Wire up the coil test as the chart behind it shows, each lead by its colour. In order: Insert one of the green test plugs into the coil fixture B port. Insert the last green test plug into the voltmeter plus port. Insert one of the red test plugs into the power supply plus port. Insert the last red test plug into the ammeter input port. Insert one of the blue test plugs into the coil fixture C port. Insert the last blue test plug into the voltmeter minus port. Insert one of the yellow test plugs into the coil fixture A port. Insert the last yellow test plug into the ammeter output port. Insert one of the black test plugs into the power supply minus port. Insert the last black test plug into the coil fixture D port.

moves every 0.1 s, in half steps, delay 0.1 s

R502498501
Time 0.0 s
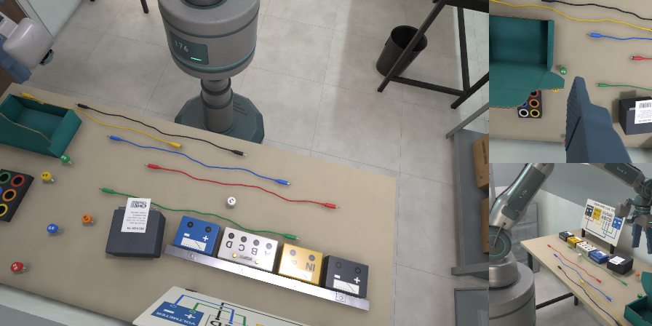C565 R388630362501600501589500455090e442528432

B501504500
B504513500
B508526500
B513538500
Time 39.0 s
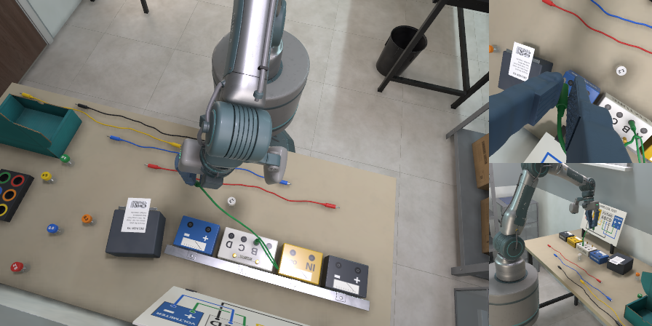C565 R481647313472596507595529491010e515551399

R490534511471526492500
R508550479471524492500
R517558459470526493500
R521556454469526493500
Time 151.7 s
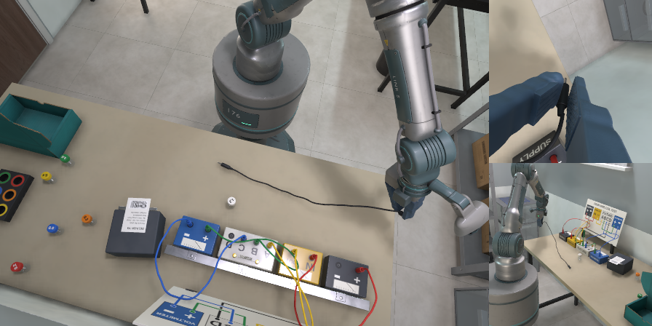C565 R614678299530593480552466422010e552565381

R431420468487484529500
R414436468489484530500
R405470463491484531500
R399498457491484531500
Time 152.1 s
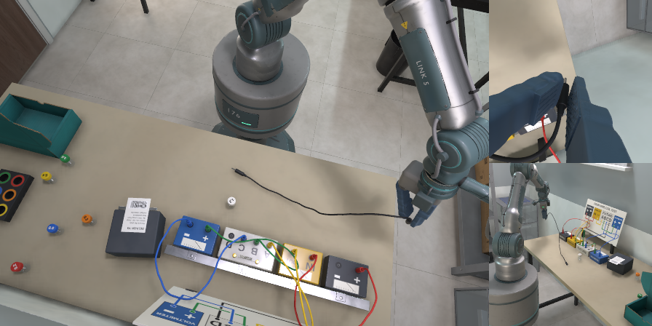C565 R602662291513596474569473433010e549563384

R400528453488484532500
R407544451488482532500
R413558453489482530500
R421566454489484530500
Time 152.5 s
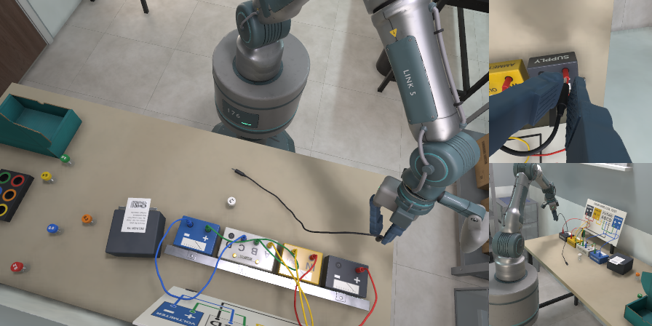C565 R582668280496595468581485444010e547566378

R444568462490486526500
R469566474492488521500
R487554484495492513500
R495536492
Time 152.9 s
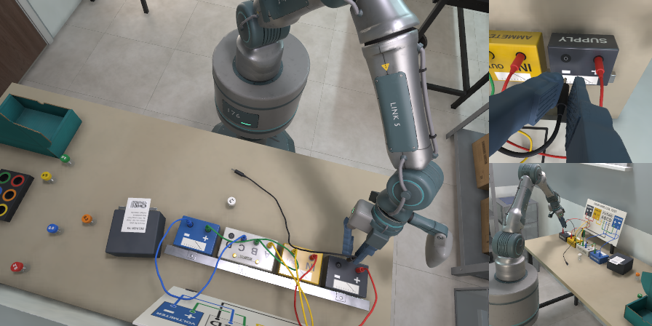C565 R572682273484591462588496452010e550572371

R498516499
hold
hold
R499496502
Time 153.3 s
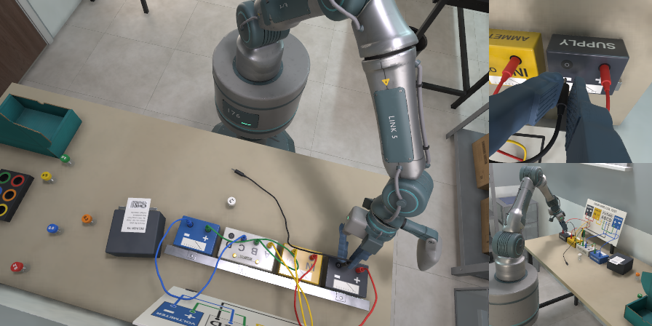C565 R572686272483591461588496453010e550573369

hold
R499500502
R499504504
R500506506501500498500
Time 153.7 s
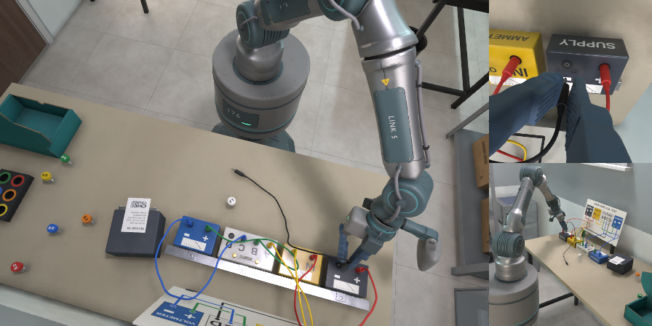C565 R572686272483591461588496453010e550573369

R500508506
R500508506
R499508504502500501500
R501506504
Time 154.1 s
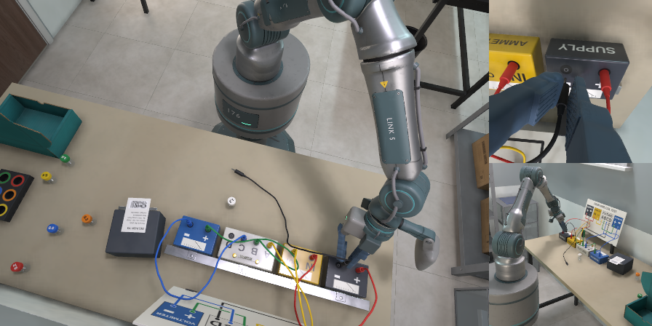C565 R572688272484591462588496453010e550574369

R501508504503500499500
R498508506
R497508501
R498506499
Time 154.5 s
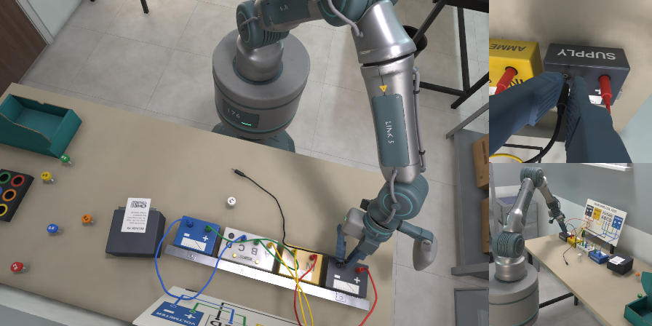C565 R572690273484592463588496453010e551575368

R498508499
R499508502
R499508504
R501506504
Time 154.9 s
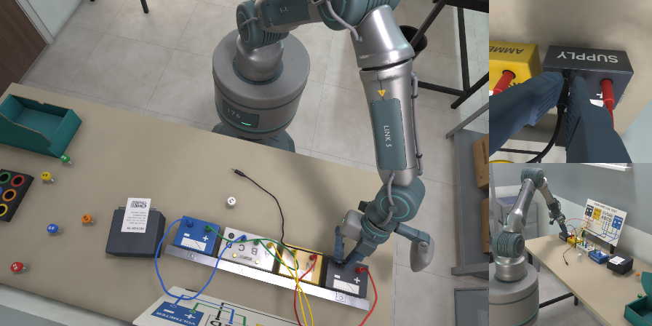C565 R572692272484592463588496453010e551576367

hold
R499496502
hold
hold
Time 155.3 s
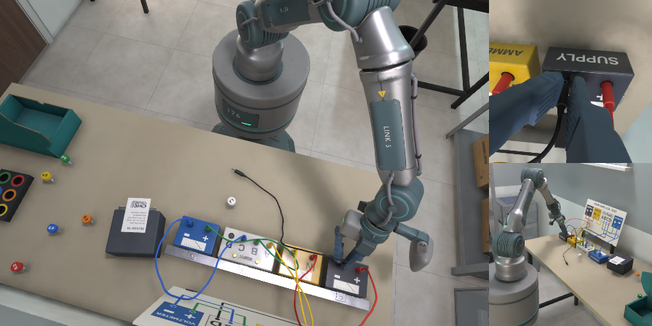C565 R572693272484592463588496453010e551576366

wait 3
R501500504
R500504506
R500510506
R500514506
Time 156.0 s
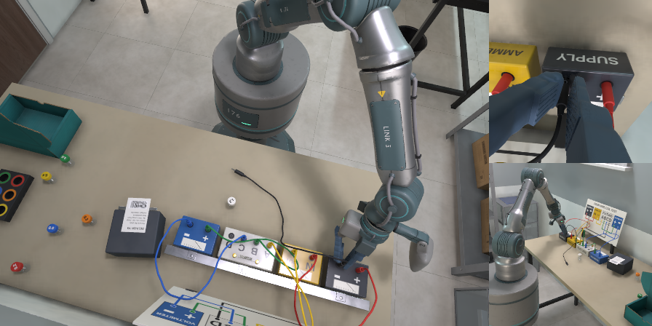C565 R572693273484591462588496453010e551576366

R498516506
R498518506
R498522506
R498526506
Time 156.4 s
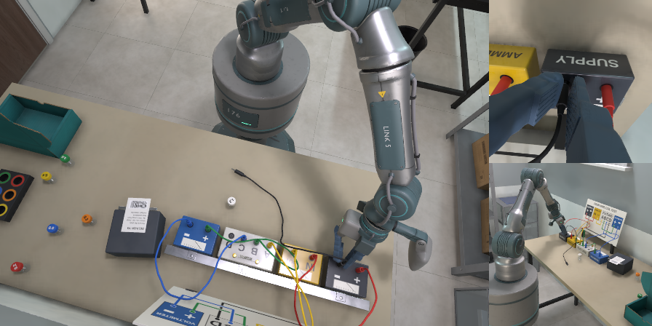C565 R572694273484591462588496453010e551576366

R498528506
hold
hold
R498506506
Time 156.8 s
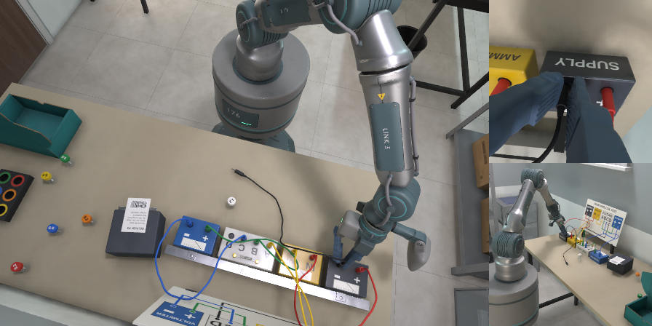C565 R572695273484591462588496453010e552577366

R498496506503502499510
R498494506503502499508
hold
R498494506500500500500
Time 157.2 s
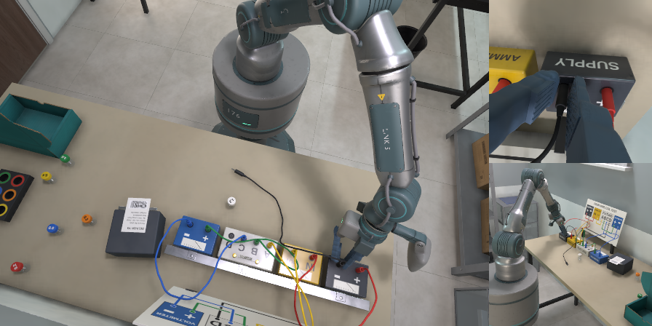C565 R572695273484592463588496453020e551577366

R498492506
R499484504
R501472503
R502456505508494503500
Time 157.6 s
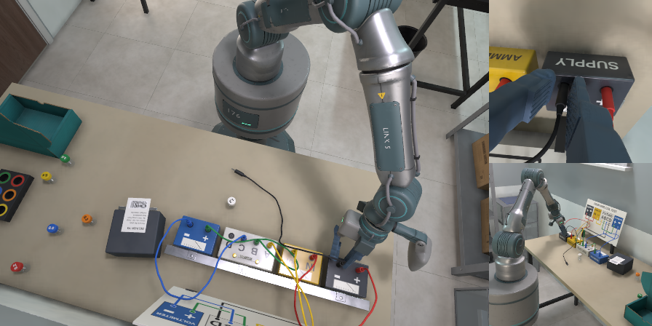C565 R572694273484592463588496453018e551576366

R502444513516488504500
R493446530524482504500
R482456543528478504500
R469474550531476507500
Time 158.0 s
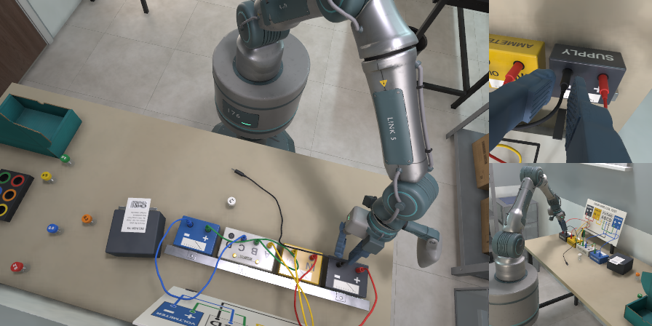C565 R572685275484594471591502459018e549573369

R459488553531476507520
R454500556533476508500
R452502555534478506500
R452504555532478505500
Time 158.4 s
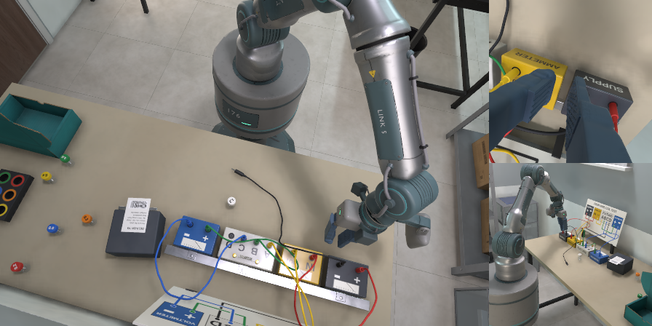C565 R565682285484598489596514477021e545571370

R452504555531478507500
R452504555531476507500
R451506552533476508500
R449508552533476508500
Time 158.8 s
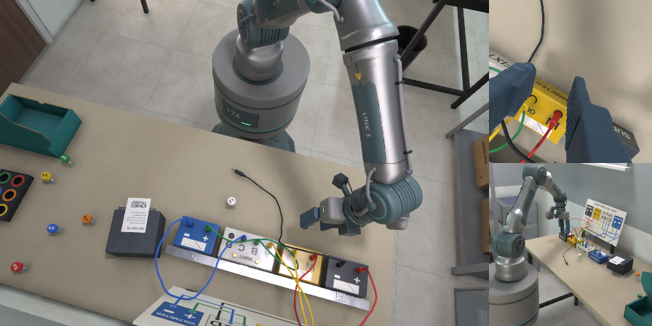C565 R556683296480598507598521497038e543571369

R452508550531478507500
R454506551531478507500
R452506550531476507500
R452506550533476508500
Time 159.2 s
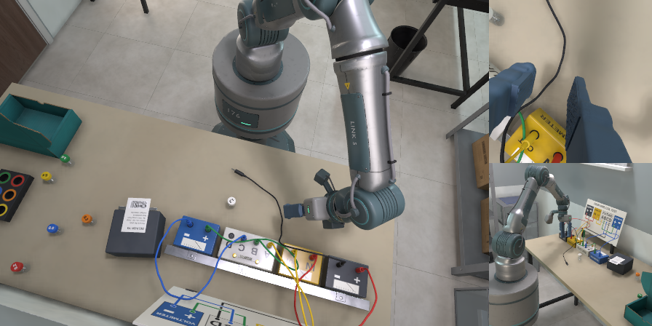C565 R546685306473593525596523518038e541572367

R452506550533476508500
R452506550531478507500
R452506550531478507500
R450504550531476507500
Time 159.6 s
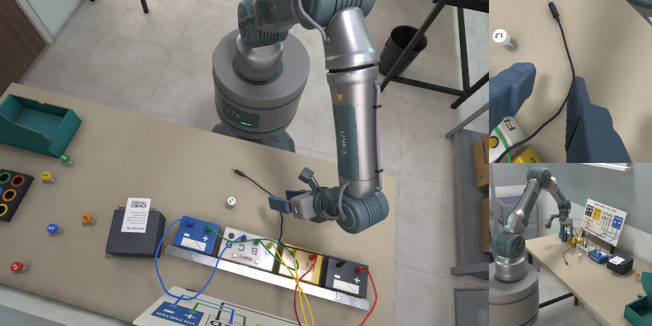C565 R536686315463584539589521539038e540575364

R452506549531476507500
R452506549531476507500
R452506549531476507500
R452506549531476507500
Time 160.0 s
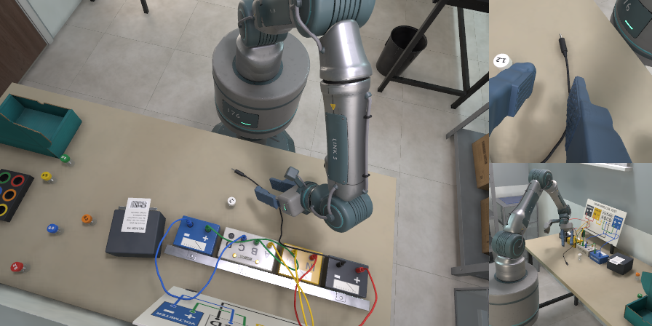C565 R526688325452572549581515558038e540577362

R452506549531476509500
R452506549531476507500
R455506547531476507500
R453508547531478507500
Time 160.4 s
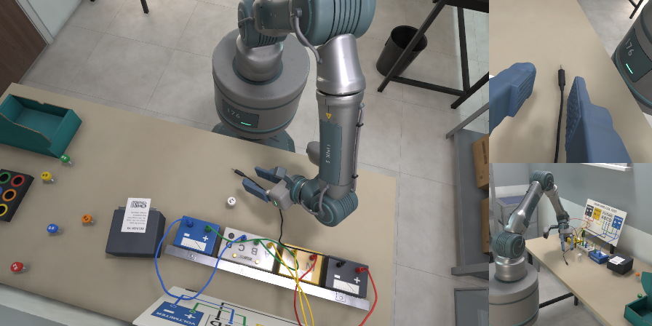C565 R515690335438556555567502574038e540580359

R456512544531478507500
R469522531528480506500
R483528517521484506500
R493526506511490504500
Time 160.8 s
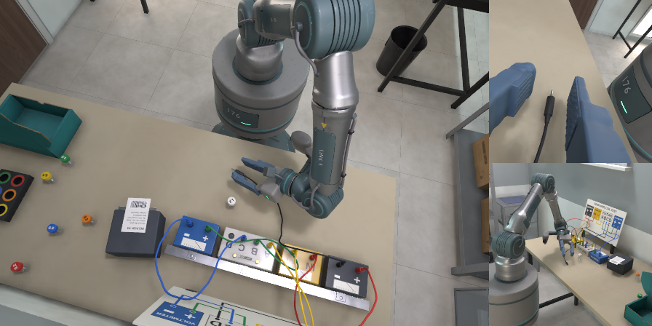C565 R508693342429543555557490582038e541584356

R497518503
R499508502
hold
hold
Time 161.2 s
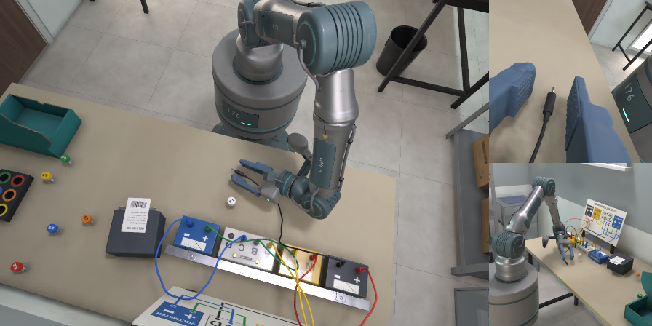C565 R507697343425539554553487583038e543589353

hold
hold
R499498504
R496498505
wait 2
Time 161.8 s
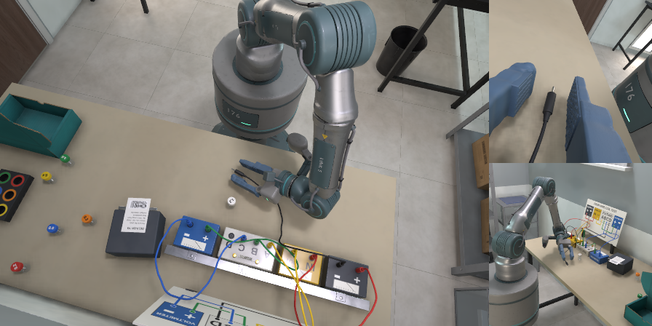C565 R507697343426539554554487583038e543588353

hold
R499498502500500500479
R497502501
R498506499500498500500
R496508499
R498506499500498500500
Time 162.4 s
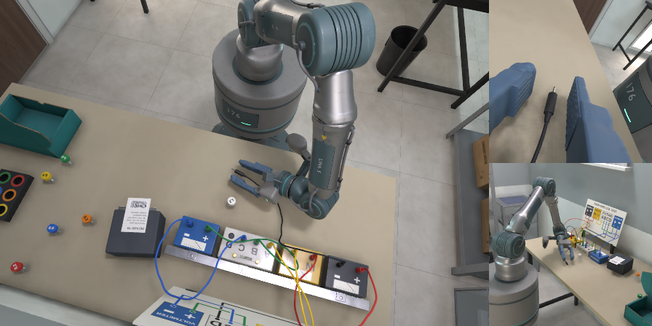C565 R507698343425539554553487584038e543589352

R496506501500498500500
R496506499
R496508499500498500500
R496508499
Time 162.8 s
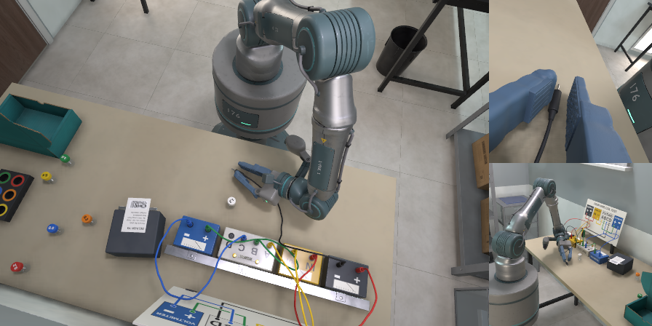C565 R506700342425539553552486584017e543591351

R497508501
R499508502
R499510502
R499510502
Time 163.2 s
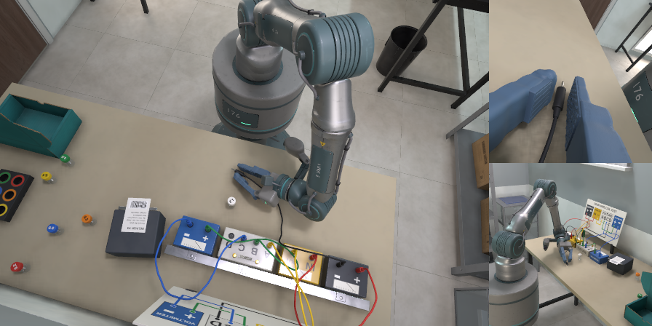C565 R506702342424539553552486585017e543592350

R499510504
R499508504
R499498502
hold
